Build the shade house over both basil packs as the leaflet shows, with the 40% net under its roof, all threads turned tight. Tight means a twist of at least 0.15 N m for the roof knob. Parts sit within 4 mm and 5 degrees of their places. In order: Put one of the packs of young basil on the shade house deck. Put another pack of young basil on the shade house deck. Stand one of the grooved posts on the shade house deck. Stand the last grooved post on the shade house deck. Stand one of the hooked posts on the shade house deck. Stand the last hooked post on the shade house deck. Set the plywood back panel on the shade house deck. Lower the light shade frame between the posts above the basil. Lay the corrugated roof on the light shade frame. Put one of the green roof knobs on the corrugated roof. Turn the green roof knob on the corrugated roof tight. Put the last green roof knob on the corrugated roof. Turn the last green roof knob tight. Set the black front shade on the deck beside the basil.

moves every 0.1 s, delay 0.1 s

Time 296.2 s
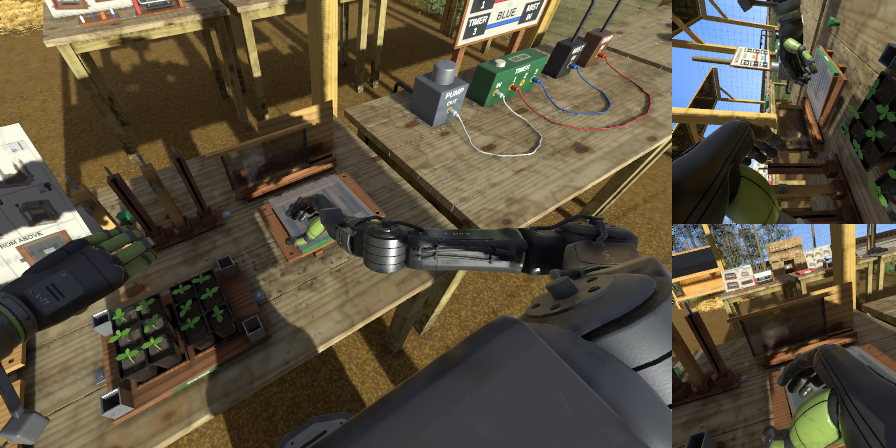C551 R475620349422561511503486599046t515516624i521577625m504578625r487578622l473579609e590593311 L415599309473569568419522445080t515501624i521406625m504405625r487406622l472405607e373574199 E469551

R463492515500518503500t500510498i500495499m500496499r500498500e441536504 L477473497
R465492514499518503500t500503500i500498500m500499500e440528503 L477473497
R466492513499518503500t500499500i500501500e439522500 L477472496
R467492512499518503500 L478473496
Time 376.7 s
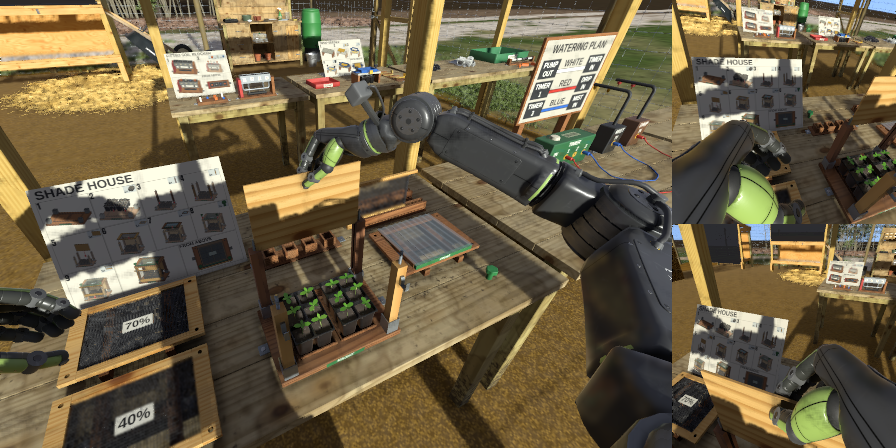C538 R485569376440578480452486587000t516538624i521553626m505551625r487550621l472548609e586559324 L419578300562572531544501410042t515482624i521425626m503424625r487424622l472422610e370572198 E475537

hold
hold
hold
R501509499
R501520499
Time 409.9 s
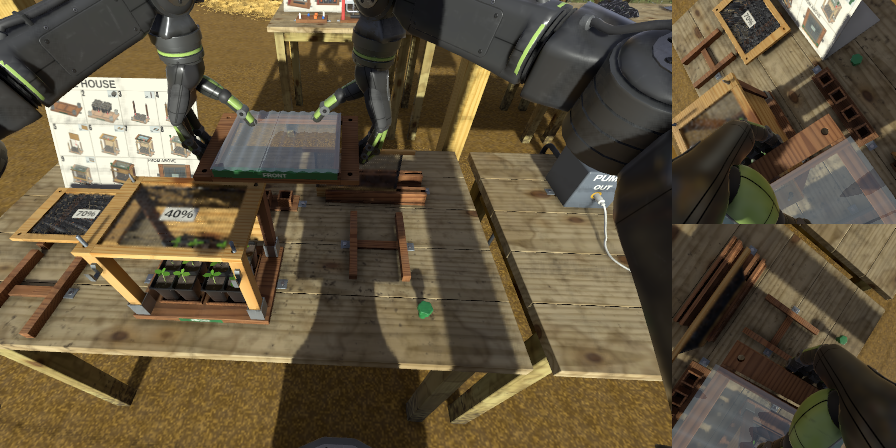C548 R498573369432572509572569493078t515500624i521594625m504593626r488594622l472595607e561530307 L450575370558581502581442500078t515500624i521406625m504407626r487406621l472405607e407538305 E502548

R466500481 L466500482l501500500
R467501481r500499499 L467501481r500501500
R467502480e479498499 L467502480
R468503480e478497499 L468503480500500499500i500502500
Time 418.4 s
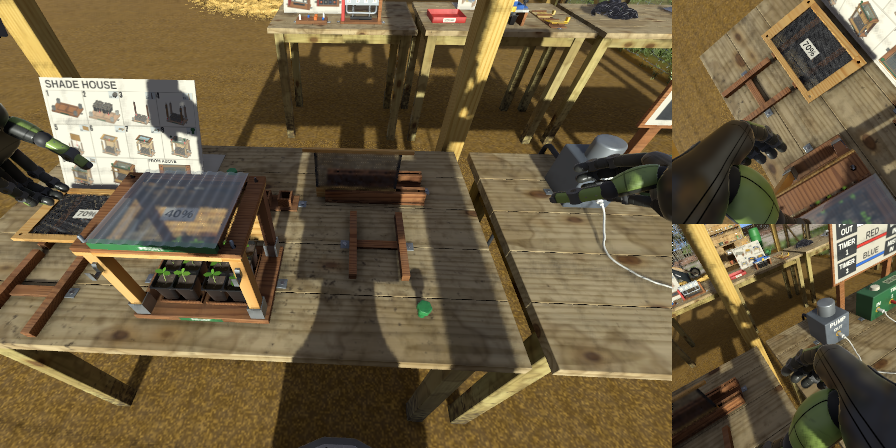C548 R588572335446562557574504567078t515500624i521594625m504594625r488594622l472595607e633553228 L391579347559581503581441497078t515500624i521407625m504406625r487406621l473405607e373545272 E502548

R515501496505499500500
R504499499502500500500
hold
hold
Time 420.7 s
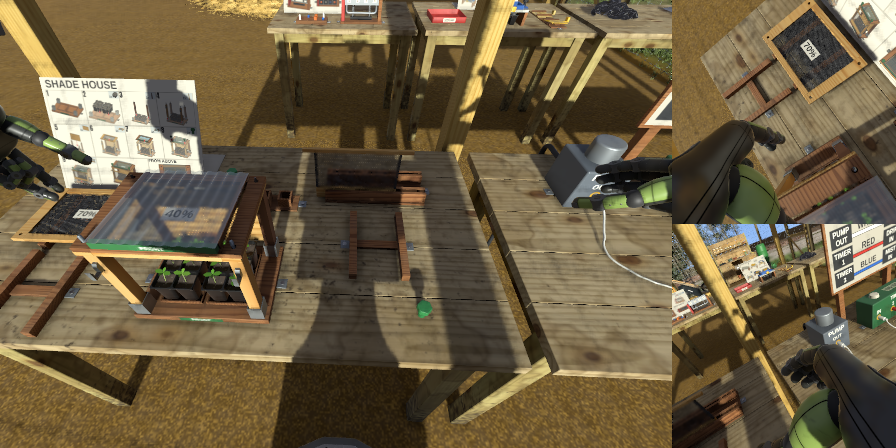C548 R593573334445558560574500568078t515500624i521594625m504594625r488593622l472595607e632557219 L390579347559581503581441497096t515512623i524395625m506394626r490460566l479461561e373545272 E502548

L532493499504509504500t500485501m500511500
L544491499505511505500t500490500i500506499m500511500
L551490498506512505500t500490500i500507499m500512500e506494510
L553491497506513505500t500489500i500510500m500512500e507493511
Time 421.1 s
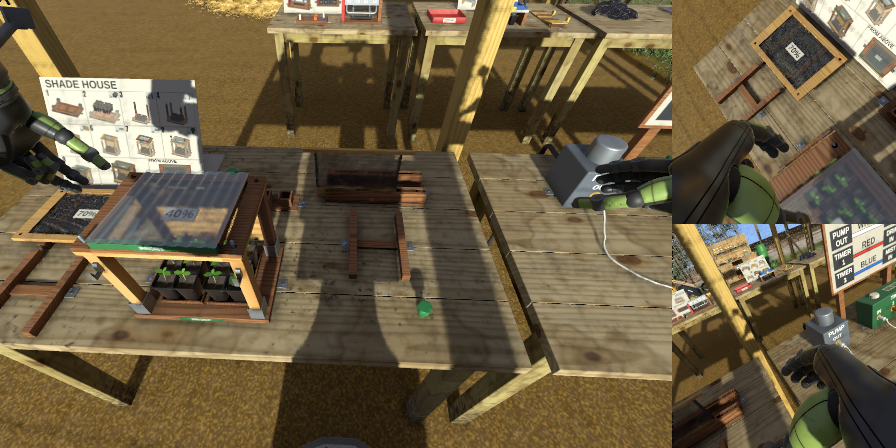C548 R593573334445558560574500568078t515500624i521594625m504594625r488593622l472595607e632557219 L402577347555584500583446485071t515494625i524408626m506408626r490460566l479461560e374545273 E502548

L553492496506513505500t500496500i500510500m500511500e510492515
L552494496506513505500t500498500i500509500m500505500
L551496496505513505500t500498500i500504500m500504500
L551498495505513505500i500503500
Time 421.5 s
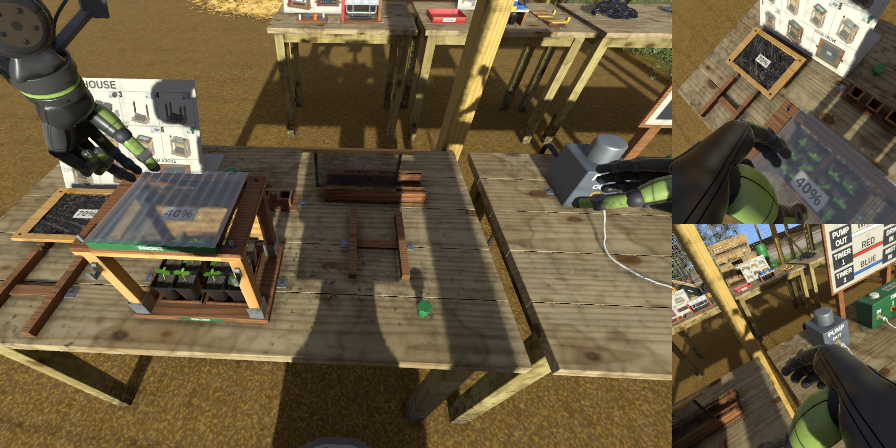C548 R593572334445558560574500568078t515500624i521594625m504594625r488593622l472595607e631557219 L425574346547588498582455464050t515486625i524420626m506422626r490460566l479461560e378541280 E502548

L552500494506514505500t500500499
L552503494506515504500t500495499i500505499m500504499r500500499l500499499e520493522
L551506493505514504500t500499500i500501500m501500500r500499500l500499500
L551509493505514505500m500499500r500500501
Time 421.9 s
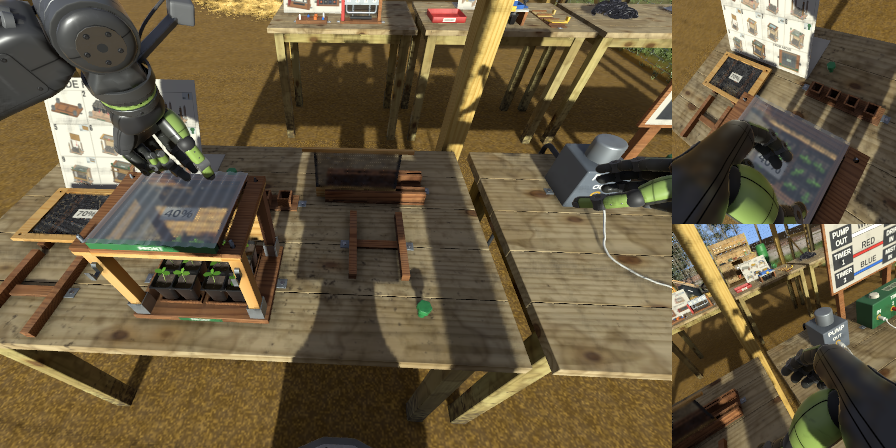C548 R593573334445558560574500568078t515500624i521594625m504594625r488593622l472595607e631557219 L447575344540592496575465444044t515483624i524424626m506424625r490460566l479461559e386539289 E502548

L550513493505515505500i500498500r500500501
L549515493505515504500
L547518493505514504500e532500522
L545521492505514504500e532501520
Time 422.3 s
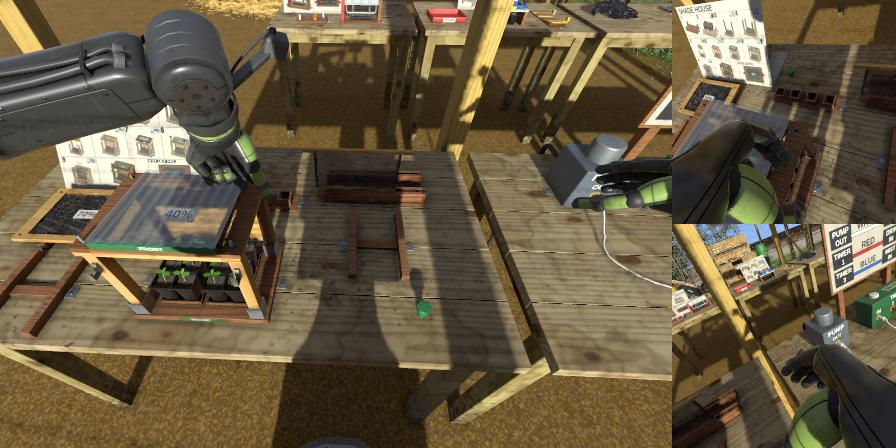C548 R593573334445558560574500568078t515500624i521594625m504594625r488593622l472595607e631557219 L469580342532595495563475427044t515483625i524424625m506423625r490460566l478460560e398539300 E502548

L544523492504514504500e536505520
L543525492504514505500e537508519
L542527492504513505500e538508517
L541528491503512504500
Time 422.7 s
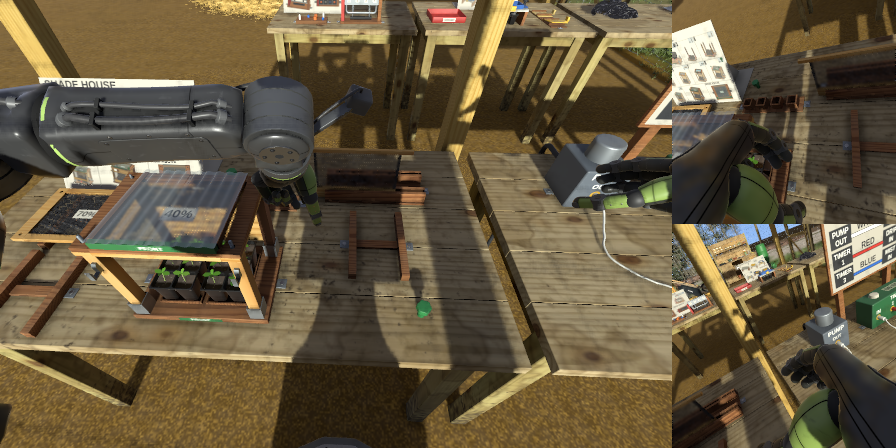C548 R593573334445558560574500568078t515500624i521594625m504594625r488593622l472595607e631557219 L489591339524597495547484413045t515483625i524424625m506423625r490460566l478460560e414540309 E502548

L541529490503513504500
L540530490503513504500
L539530490503512504500
L539531489503512504500e542514505
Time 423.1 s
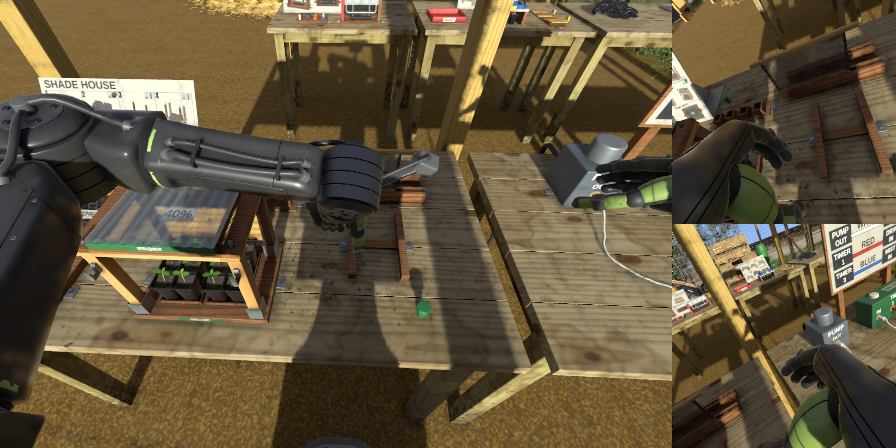C548 R593573334445558560574500568078t515500624i521594625m504594625r488593622l472595607e631557219 L507604335516599496531491405045t515483625i524424625m506423625r490460566l478460560e431546315 E502548

L539531488503511505500e545513502
L539531488503511505500e545514500
L538531487503511505500e541526496
L538530486503512504500e538542492
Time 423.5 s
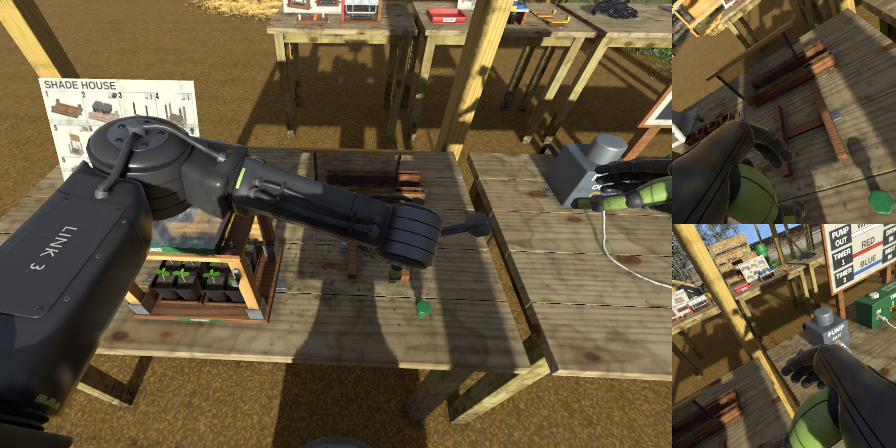C548 R593573334445558560574500568078t515500624i521594625m504594625r488593622l472595607e631557219 L525618330508600497515496401045t515483625i524424625m506423625r490460566l478460560e450552316 E502548

L536529485502511504500e534548488
L529523487502509503500e527540487
L521516490502507502500e519531488
L510508495e510516493
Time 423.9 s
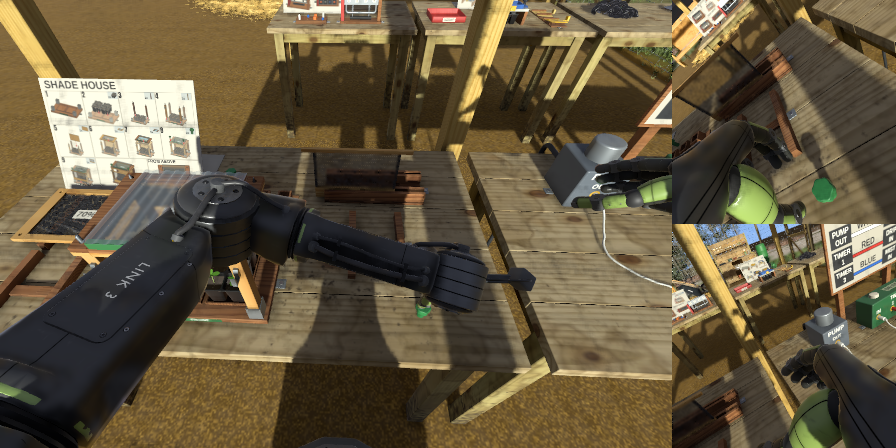C548 R593573334445558560574500568078t515500624i521594625m504594625r488593622l472595607e631557219 L540631324501600499499499400045t515483625i524424625m506423625r490460566l478460560e463569311 E502548

Le504506497
hold
L498499499500500500500
L499501498
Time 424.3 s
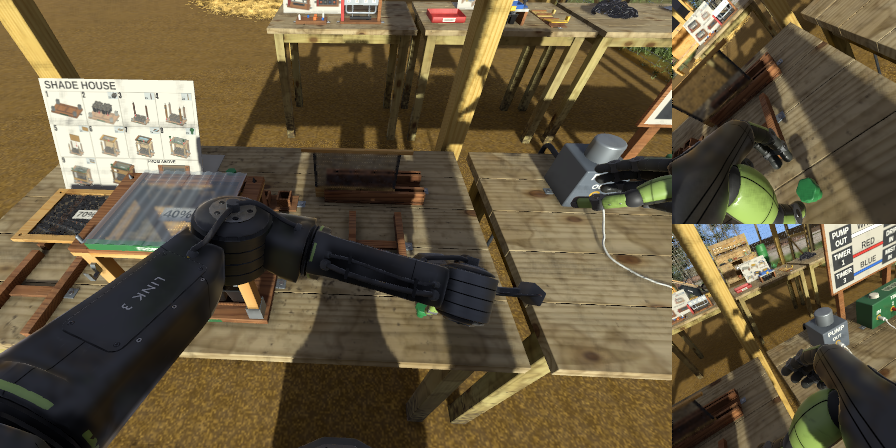C548 R593573334445558560574500568078t515500624i521594625m504594625r488593622l472595607e631557219 L543633324500600500496500400045t515483625i524424625m506423625r490460566l478460560e465574310 E502548

L499508497e500513496
L498514497499500499500e499523493
L498516498e497525492
L498516499e498523491
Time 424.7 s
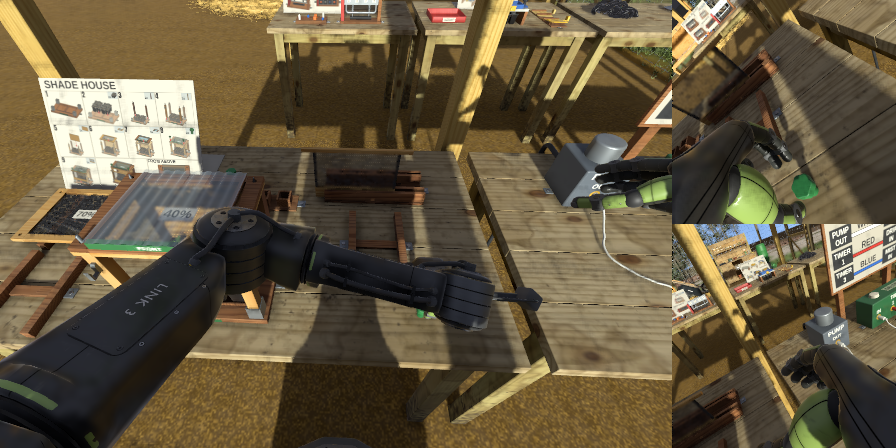C548 R593573334445558560574500568078t515500624i521594625m504594625r488594622l472595607e631557219 L542637323500600500496500400045t515483625i524424625m506423625r490460566l478460560e465579308 E502548

L499515499e499522490
L499512499e500518491
L499506499e500510495
hold
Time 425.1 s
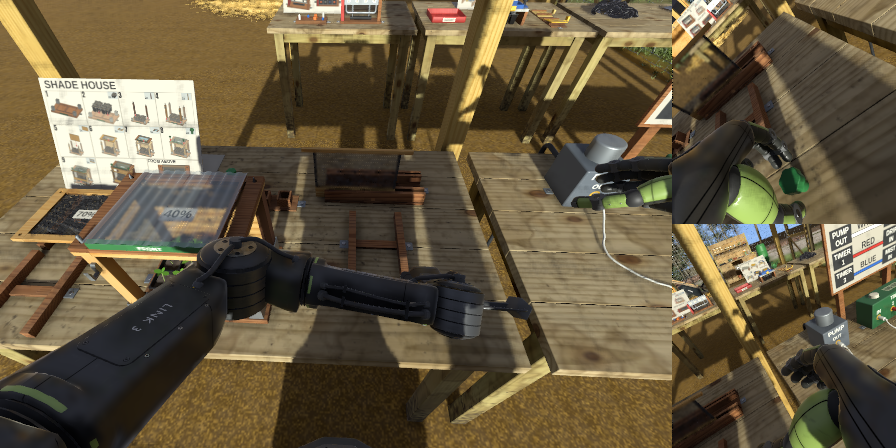C548 R593573334445558560574500568078t515500624i521594625m504594625r488593622l472595607e631557219 L542643323500600499496499400045t515483625i524424625m506423625r490460566l478460560e464588304 E502548

hold
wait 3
L498499500
hold
hold
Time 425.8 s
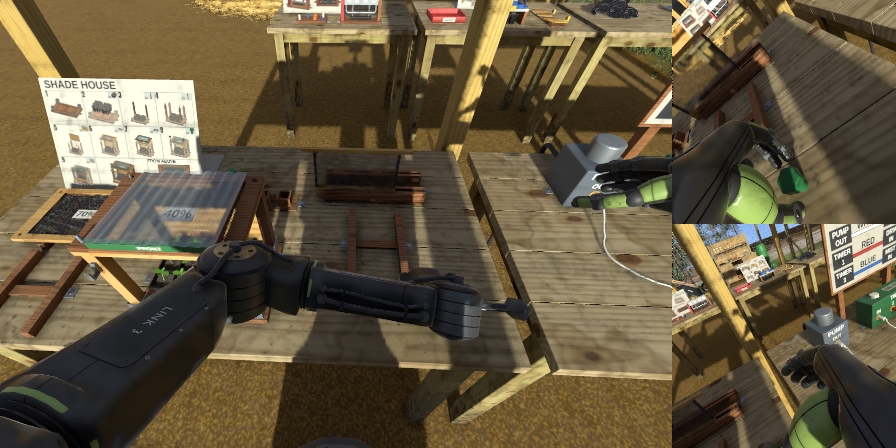C548 R593572334445558560574500568078t515500624i521594625m504594625r488593622l472595607e631557219 L542644323500600499496499400045t515483625i524424625m506423625r490460566l478460560e464588304 E502548

Lt500497500i500502500m500503500
Lt500487500i500512500m500512500
Lm500512500
Lt500488500i500512500m500513500
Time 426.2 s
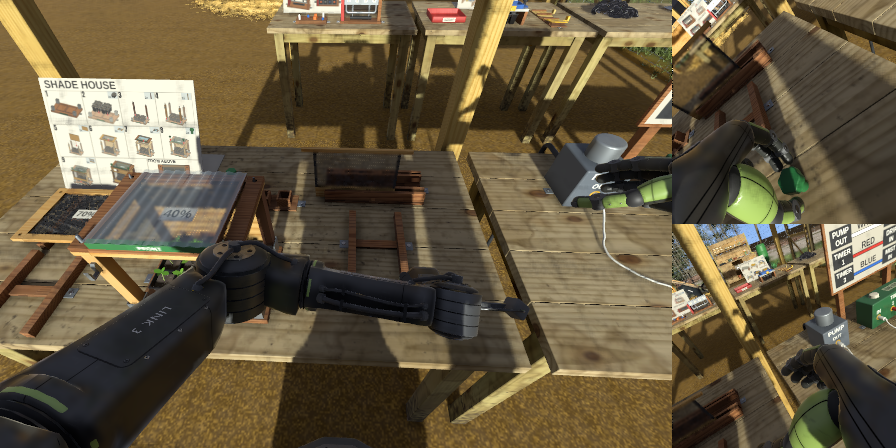C548 R593572334445558560574500568078t515500624i521594625m504594625r488594622l472595607e631557219 L542644323500600499496499400030t515476625i524431626m506431626r490460566l478460560e464588304 E502548

Lt500497499i500501499m500501499
Lt502490497i499505498m500502498r500500498l501500498
Lt503482494i498508497m500505497r500500497
Lt503480493i498511497m500507497r500500497l501500497
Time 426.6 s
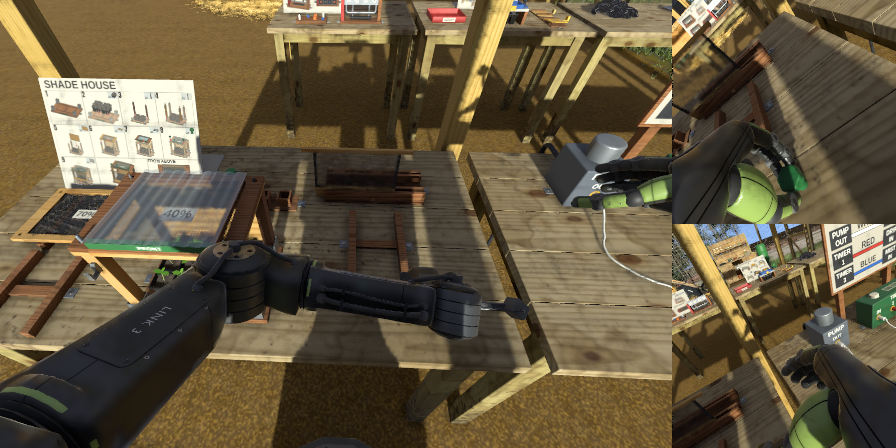C548 R593572334445558560574500568078t515500624i521594625m504594625r488593622l472595607e631557219 L542644323500600499496499400021t515471624i524433625m506436625r490460565l479460559e464588304 E502548

Lt502481494i498513497m500508497r500500497
Lt502485496i498512497m500506498r500500497l500500498
Lt502488496i498511497m500505498r500500497l500500498
L499492499r500500497l500500498e501501499
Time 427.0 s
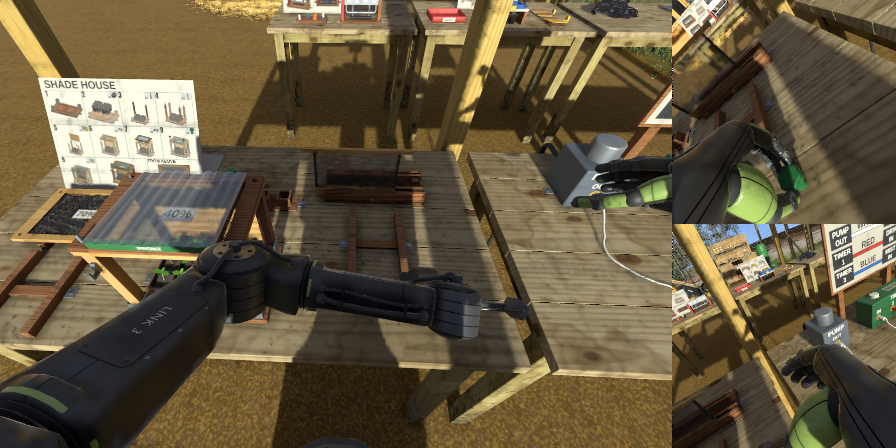C548 R593572334445558560574500568078t515500624i521594625m504594625r488593622l472595607e631557219 L542644323500600499496499400020t515470624i524433626m506437624r490460561l479460556e464588304 E502548

L499484499t502487496r500500497l500499498
L499480499m500504499l500499498
L499479499r500499498l500499498
L499485499
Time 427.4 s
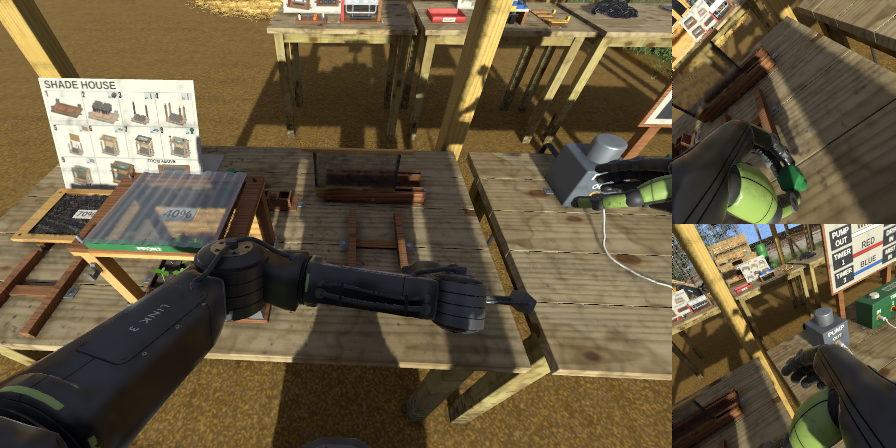C548 R593573334445558560574500568078t515500624i521594625m504594625r488593622l472595607e631557219 L542638323501600499496500400020t515471624i524434625m506437624r490460558l478459553e463588305 E502548

hold
Lr499499499l500499499
hold
L499498499
L498489499r500499499
L497475499500499500500
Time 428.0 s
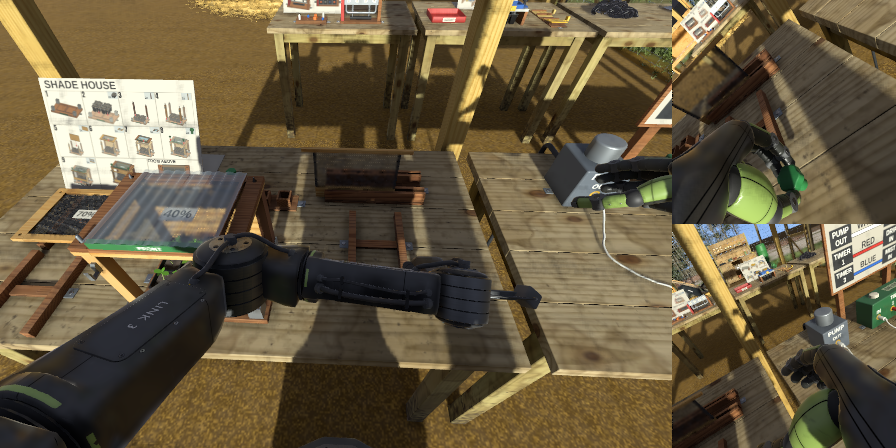C548 R593573334445558560574500568078t515500624i521594625m504594625r488593622l472595607e631557219 L542635323500600499496499400020t515471624i524434625m506437625r490458557l478458551e463586305 E502548

L494462501500497500500e502476510
L491454502500495500500e501459515
L485451503500493500500t502485496m500505498r500499500e499448516
L480451503500490500500t502483495i499512497m500506498e494445514
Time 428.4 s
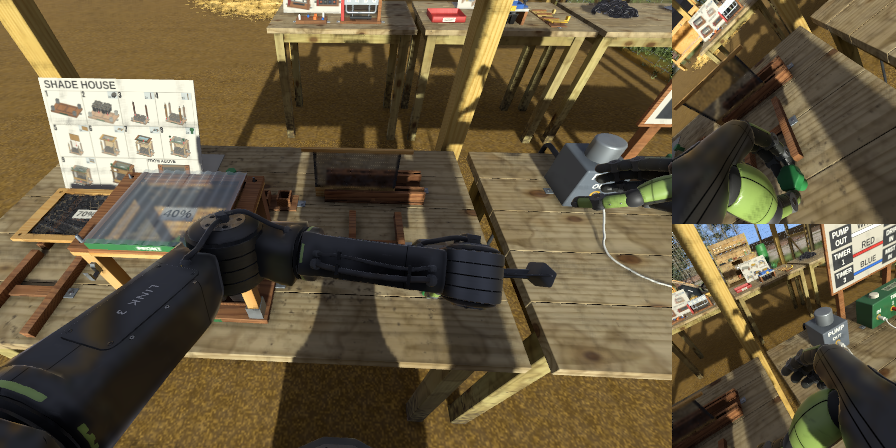C548 R593572334445558560574500568078t515500624i521594625m504594625r488593622l472595607e631557219 L540620324501600500500500400020t515471624i524434625m506437625r490458556l478458551e463576310 E502548

L475455504500487500500t503480494i498513496e492446510
Re500501499 L471459505500484501500i498513496m500507497e490448506
L471465504501482501500e491451502
L473471502501481500500e493459499
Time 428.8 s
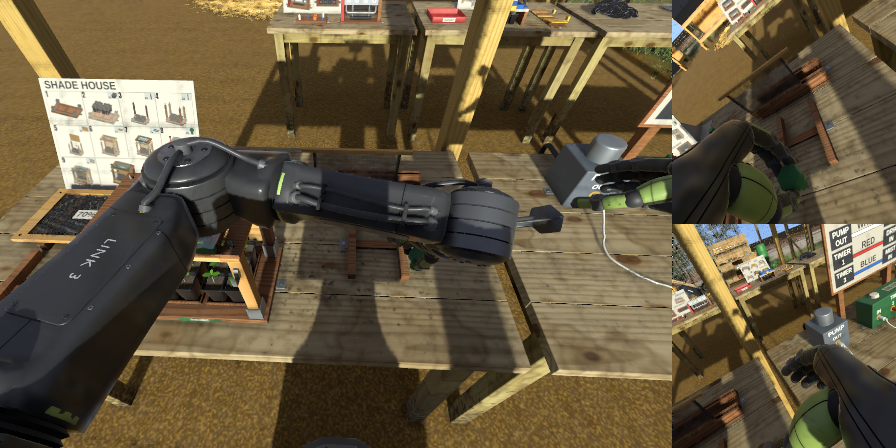C548 R593573334445558560574500568078t515500624i521594625m504594625r488593622l472595607e631557219 L530602326501600500518500402020t515470624i524434625m506437625r490457556l478458551e459553314 E502548

L476475500500481500500e496466497
L479478499500482500500e497471496
L480480498500482500500e499474495
L482482496500482500500e499478495
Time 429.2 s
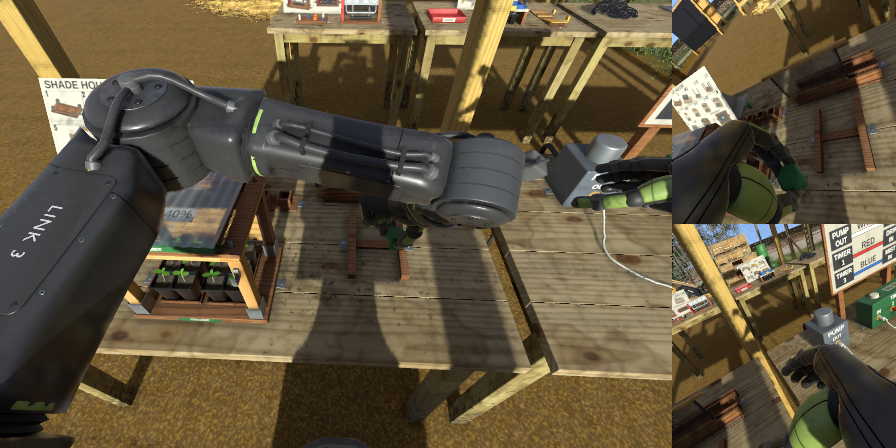C548 R593573334445558560574500568078t515500624i521594625m504594625r488593622l472595607e631558219 L520591326501600501544501410020t515470624i524434625m506438624r490457556l478458551e456537314 E502548

L483482495501482501500e501478494
L483484495501482501500t503485496i498511497m500504499r500500499e501477493
L483485495500482500500t502487496i498510497m500503499e500479493
L483486494500482500500e498479492
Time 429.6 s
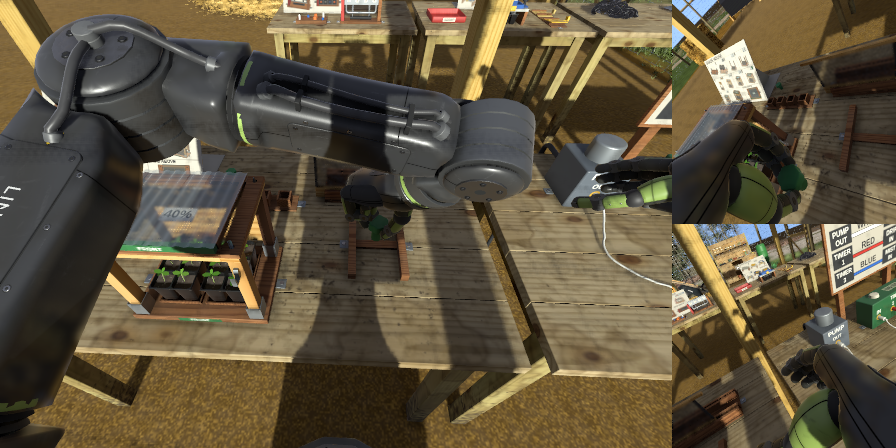C548 R593573334445558560574500568078t515500624i521594625m504594625r488593622l472595607e631558219 L513583325499600502567502425020t515471624i524434625m506438624r490457556l478458551e455527311 E502548

L481486494500482500500e497478491
L480487494501482500500t502485496i499511497m500504499e496479491
L478488494501482500500t503482495i499512497m500505498e494480492
L476490494500483500500t503480494i498513496m499506498e492480491
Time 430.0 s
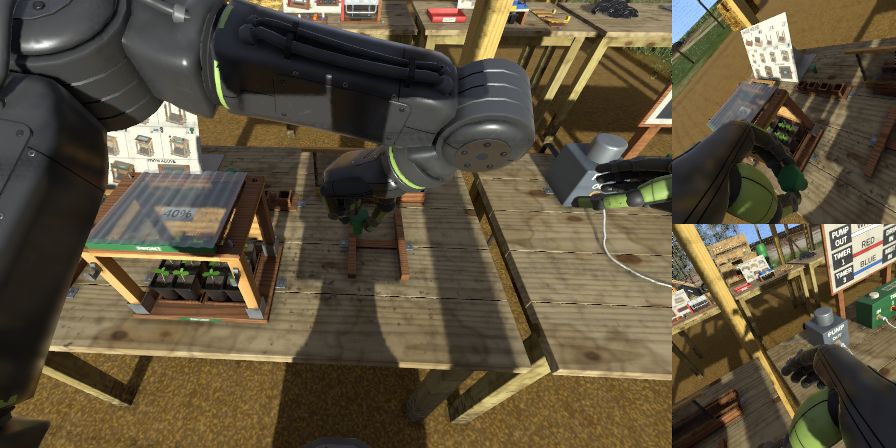C548 R593572334445558560574500568078t515500624i521594625m504594625r488593622l472595607e631558219 L506578323499600502584502446020t515471624i524434625m506437625r490457556l478458551e453518307 E502548

L473492495500483500500e489479489
L471494495500482500500t503485495i498512496m500505498e488477487
L468495496500482500500t502487496i498511497m500503499e486476485
L464496497500482500500t503484495i498512496m500504498e485476483
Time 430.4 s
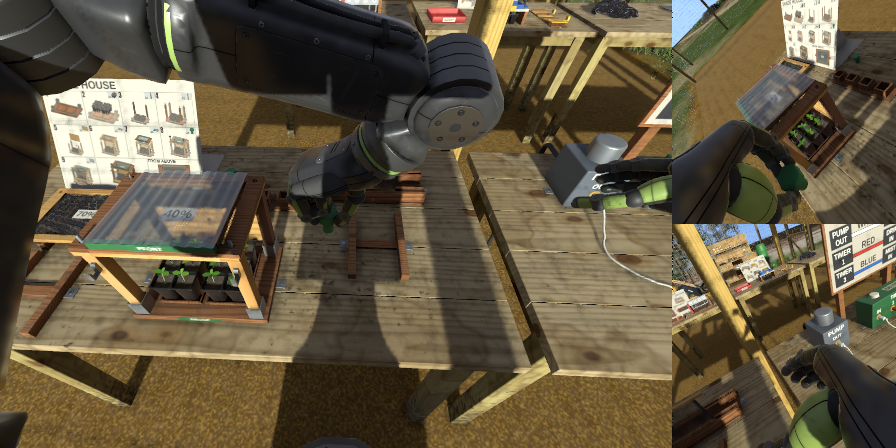C548 R593573334445558560574500568078t515500624i521594625m504594625r488593622l472595607e631558219 L495575321499600502595502470019t515470624i524434625m506438625r490457556l478458551e447509303 E502548

L460499498500482500500t502486496i498510497m500503499e483477481
L457500499501482500500t503484495i498512496m500504498e482479482
L454503500501482500500t503481494i498513496m500505498e476489488
L453505501500483500500t503480494e472495492
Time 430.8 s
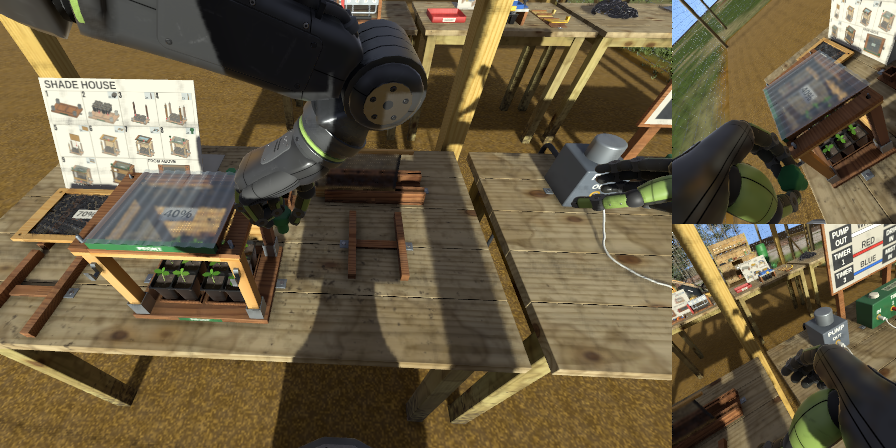C548 R593573334445558560574500568078t515500624i521594625m504594625r488593622l472595607e631558219 L478575320498600502600502497020t515471624i524434625m506438625r490457556l478458551e439499295 E502548

L457506501500485500500t502484496i498511497m500503499e479494490
L465504501500488500500t502485496e484495492
L479502500500493501500t503483495i498512497m500504499e490499497
L492500499500497501500t503482494i498513496e497501500
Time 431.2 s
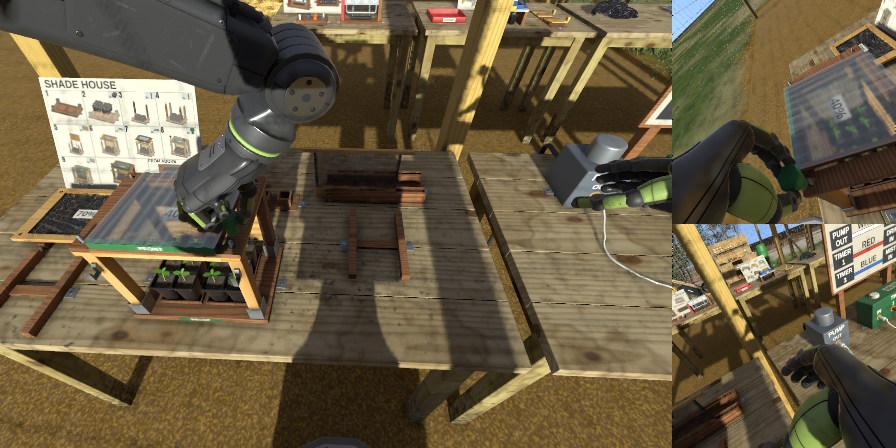C548 R593573334445558560574500568078t515500624i521594625m504594625r488593622l472595607e631558219 L461578321498600502598502520020t515471624i524434625m506438625r490457556l478458551e429496291 E502548

L498500499t502487496i499511497m500503499e501500500
hold
hold
L499502499
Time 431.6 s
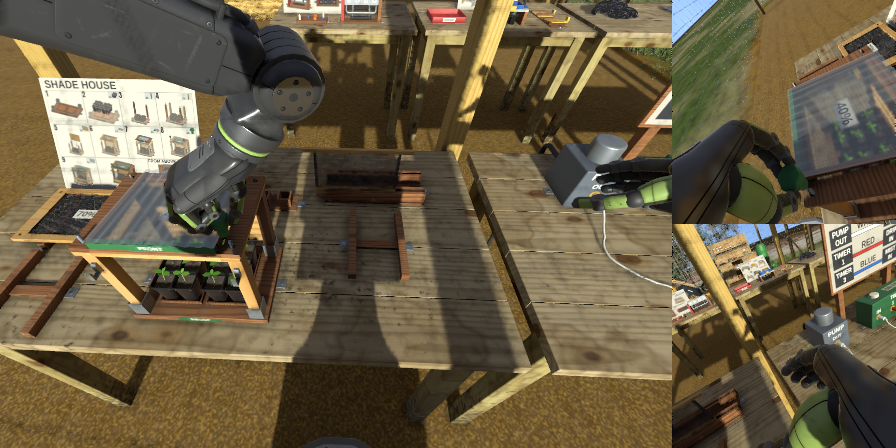C548 R593573334445558560574500568078t515500624i521594625m504594625r488593622l472595607e631558219 L459578321497600502597503522020t515471624i524434626m506437625r490457556l478458551e428496291 E502548

L500505499
L502507500
L502507500
L501506499
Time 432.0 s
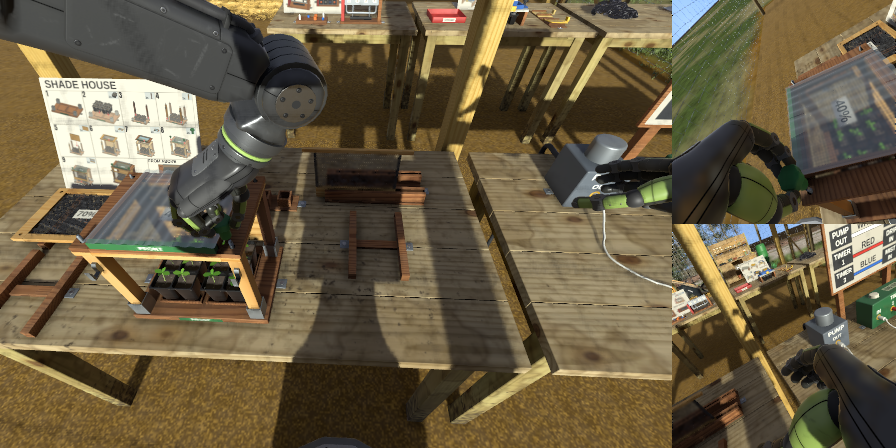C548 R593573334445558560574500568078t515500624i521594625m504594625r488593622l472595607e631558219 L459580322497600502597503522020t515471624i525434626m506437625r490457556l478458551e429497292 E502548

L499505499
L499504499
L499504499
L499504499t503485496i497512496
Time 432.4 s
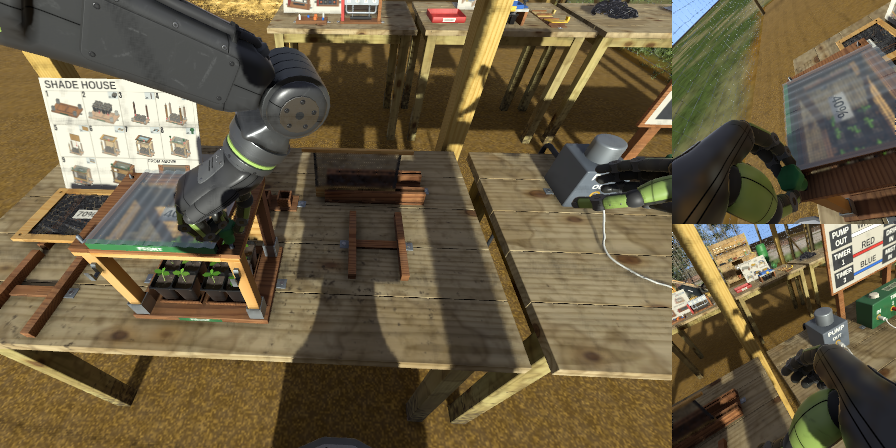C548 R593573334445558560574500568078t515500624i521594625m504594625r488593622l472595607e631558219 L460582322497600502597503522020t515471624i525434626m506438625r490457556l478458551e430498293 E502548

Lt503483495i497513496m500504499
Lt504481494i497514496m500505498
hold
hold
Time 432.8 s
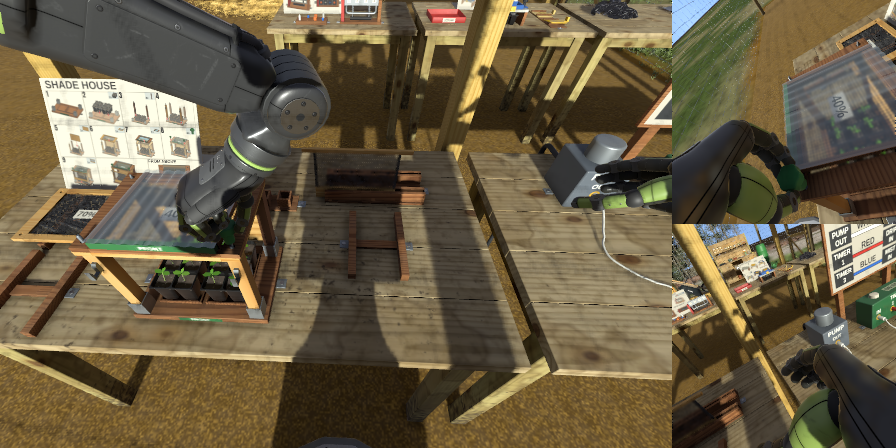C548 R593573334445558560574500568078t515500624i521594625m504594625r488593622l472595607e631558220 L460583322497600502597503522019t515470624i524434625m506438624r490457556l478458551e430498294 E502548

L498499498t503481494
L499494498
L499493499m500504499
Lt502487497i499511497m501501500
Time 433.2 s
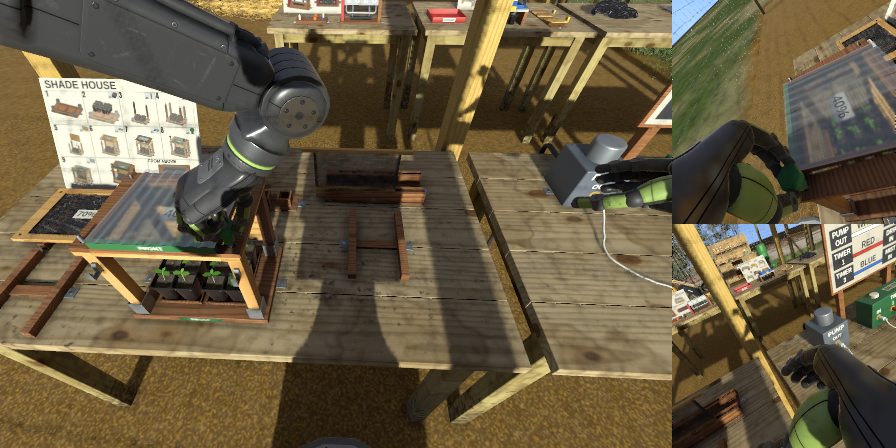C548 R593573334445558560574500568078t515500624i521594625m504594625r488593622l472595607e631558219 L460582322497600502597503522019t515470624i524434626m506438624r490457556l478458551e430498293 E502548

hold
hold
L499501498
L499504498
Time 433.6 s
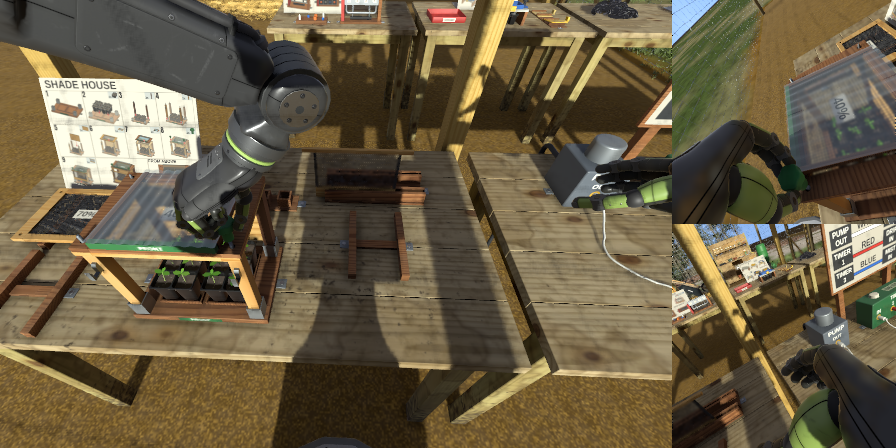C548 R593573334445558560574500568078t515500624i521594625m504594625r488593622l472595607e631558219 L460581322497600502597503522020t515471624i524434626m506437625r490457556l478458551e429498293 E502548

L499505499
L499504499
L499503499
L498502499
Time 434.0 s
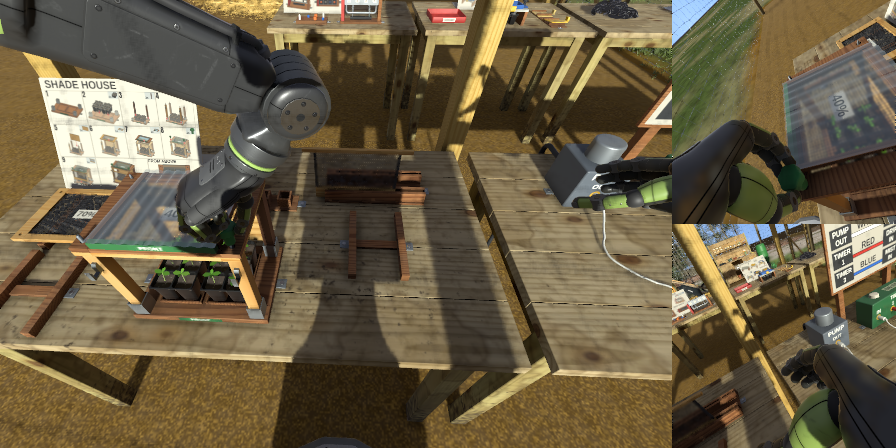C548 R593573334445558560574500568078t515500624i521594625m504594625r488593622l472595607e631558219 L460583321497600502597503522020t515471624i525434626m506437625r490457556l478458551e430499293 E502548

L498501499
hold
hold
L499502499
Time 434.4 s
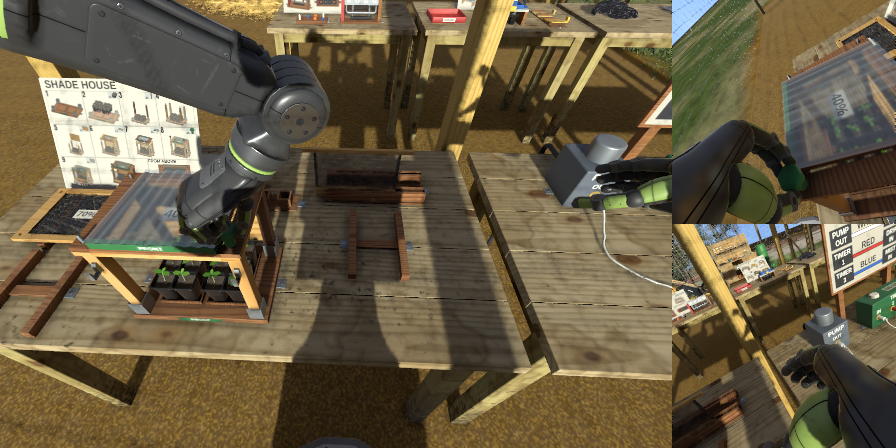C548 R593573334445558560574500568078t515500624i521594625m504594625r488593622l472595607e631558219 L460584321497600502597503522020t515471624i524434626m506437625r490457556l478458551e430499294 E502548

L498505500500504500500
L497504500499521500500t503488497e498496496
L496502499498540500500
L496502498498550501500t503486496i498512496m500503499
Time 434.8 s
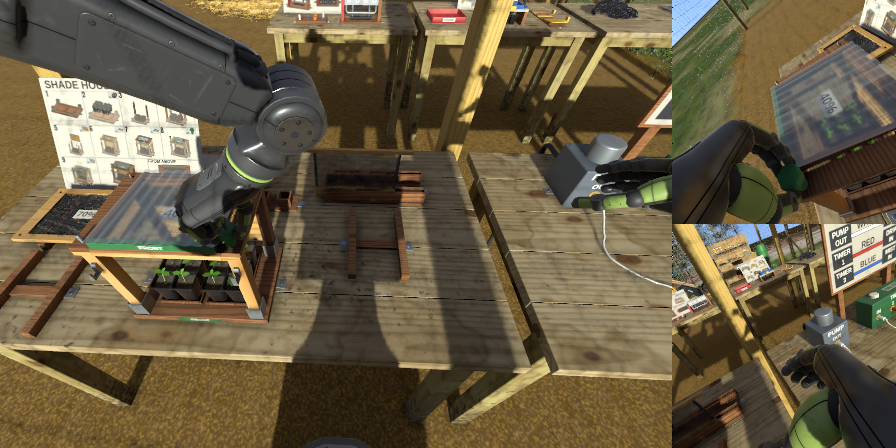C548 R593573334445558560574500568078t515500624i521594625m504594625r488593622l472595607e631558219 L459585322497600502600503501020t515471624i524434626m506437625r490457556l478458551e429498293 E502548

L496503499498552501500t503484495i497513496m500504499
L496503500498552501500t502483495e462507490
L496503500498552501500e452516489
L498503500498552501500e444526488
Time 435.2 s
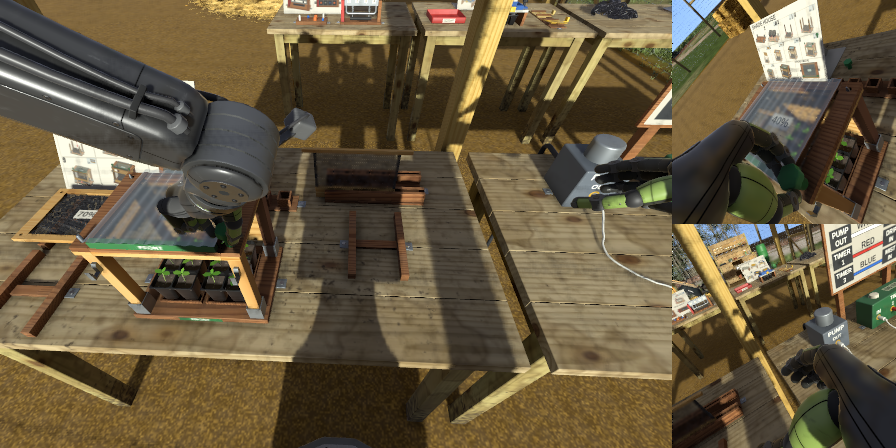C548 R593573335445558560574500568078t515500624i521594625m504594625r488593622l472595607e631558220 L458585322498600502573503431020t516470624i524434625m506438625r490457556l478458551e416498288 E502548

L498504501498552501500e442534484
L499504501497552501500e440543480
L499504500497552502500e445547477
L498504501498549501500e456540474
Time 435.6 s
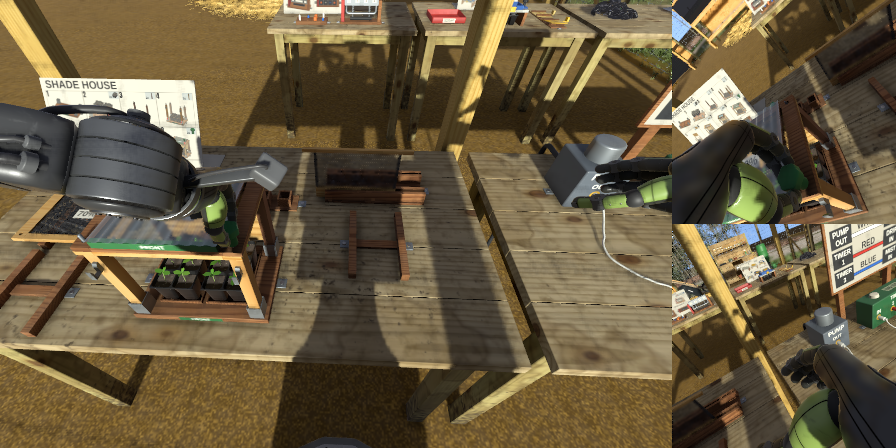C548 R593572334445558560574500568078t515500624i521594625m504594625r488593622l472595607e631558220 L459584323497600501505501400020t516470624i523434625m506438625r490457556l478458551e392511281 E502548

L499504501499545500500
L500504501499542500500
L500504501498540501500
L500504501498539501500e491521498
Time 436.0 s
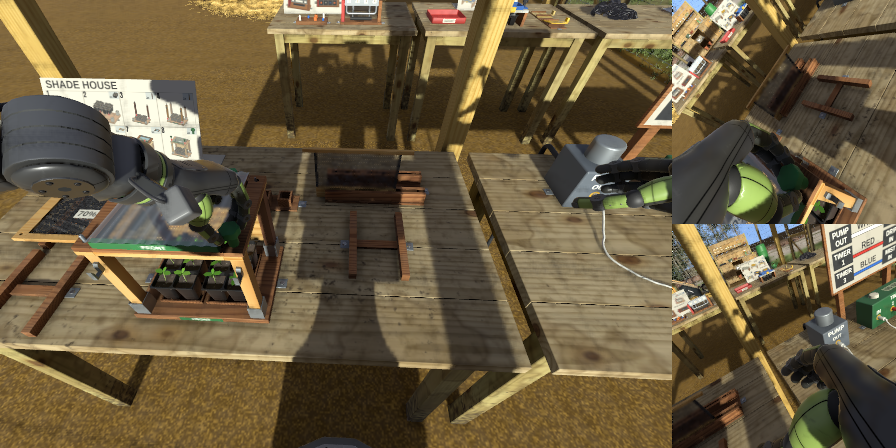C548 R593573335445558560574500568078t515500624i521594625m504594625r488593622l472595607e631558220 L459584324497600502443500418020t516471624i523434625m506438625r490457556l478458551e377525271 E502548

L500504501498540501500e494527506
L500504501498541500500e498530513
L501504500498543500500e504524519
L501504500498547501500
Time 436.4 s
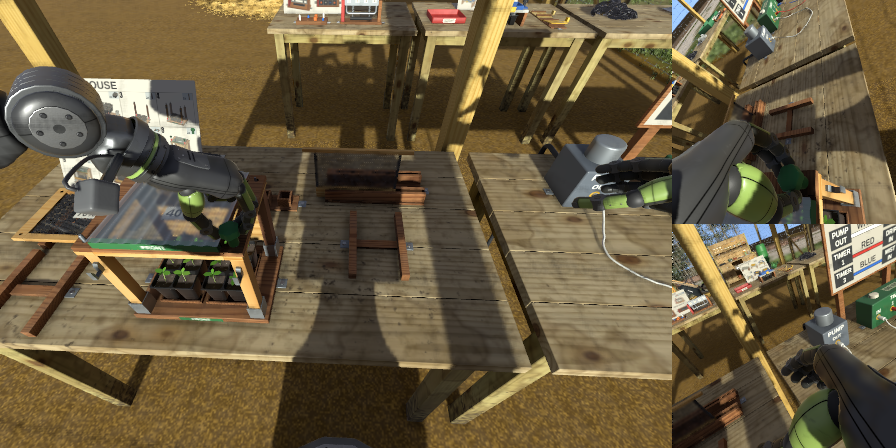C548 R593573334445558560574500568078t515500624i521594625m504594625r488593622l472595607e631558220 L459584325497600502407498464020t516471624i523434625m506438625r490457556l478458551e375535273 E502548

L502504500498550501500
L502504500498551501500
L502504499498552502500t500483495i499513496m500502499e529502536
L501503498498552502500e533498535
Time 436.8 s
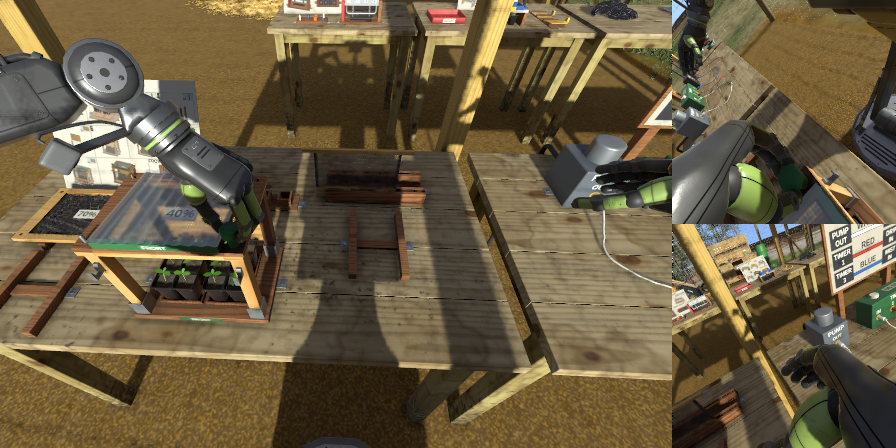C548 R593573334445558560574500568078t515500624i521594625m504594625r488593622l472595607e631558219 L460585325497600503407497536020t516471624i523434625m506439625r490457556l478458551e382539285 E502548

L501503498498552502500
L501503498498552501500e536498530
L500503498498544501500
L499502498499524501500
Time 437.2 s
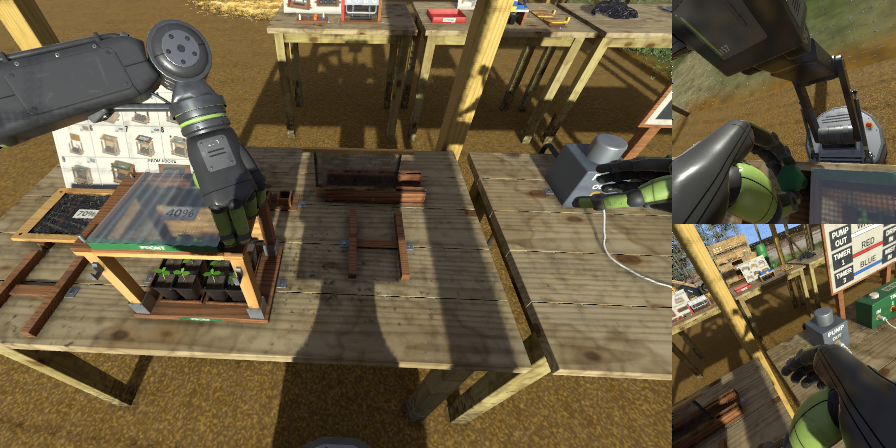C548 R593572334445558560574500568078t515500624i521594625m504594625r488593622l472595607e631558219 L461585324498600502457497590020t514471624i524434625m506438625r490457556l478458551e396538299 E502548

L499502498500508501500
hold
hold
Lt502490497i499507498m500502499
